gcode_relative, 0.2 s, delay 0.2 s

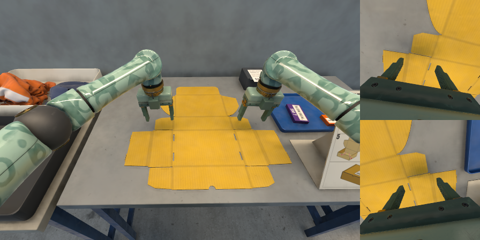R 585 -274 79, 1 6 -100, 2 -100 -6, 83. L 584 76 81, -1 -7 -100, 1 -100 7, 82. Base. Head 0 46. Camera 143 0 517, 70 0 -72, 0 -100 0

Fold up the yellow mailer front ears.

T1 G91 G1 X-0.3 Y-0.5 Z-13.0
T2 G91 G1 X-0.3 Y0.0 Z-13.1
